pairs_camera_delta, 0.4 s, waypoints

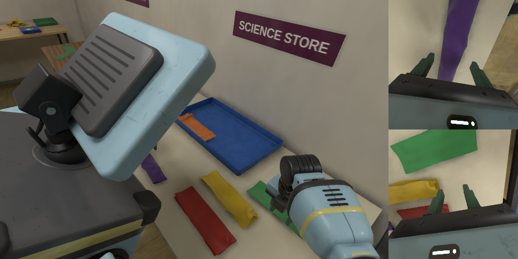R 257 250 643, 5 75 66, 61 50 -62, 45. L -212 91 927, -2 79 61, -84 32 -43, 84. Base. Camera 714, 2 -79 -62

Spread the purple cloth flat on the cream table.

R: position x=+0 y=+0 z=+0 | L: position x=-2 y=+24 z=+22 rotation rx=-0.5 ry=-0.5 rz=-0.1 grip=-5 | base forward=+0 left=+0 turn_left=+0.0
